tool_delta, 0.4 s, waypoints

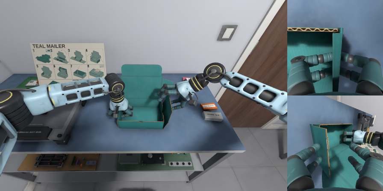R 99 397 362, -72 70 2, -70 -72 2, 67, tips 19 -42 126, 19 41 127, -19 42 127, -19 -42 127. L -114 519 368, 1 100 1, -100 1 1, 2, tips 19 11 105, 19 -8 104, -19 -8 104, -19 10 105. Base. Head 0 45. Camera 1379, 0 71 71, 100 0 0

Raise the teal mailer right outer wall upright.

R498530555499500500499t500501500i500499499m500500500r500501500 L500495511499501500498t500490492i500514487m500514487r500482486 B500500500 E499500
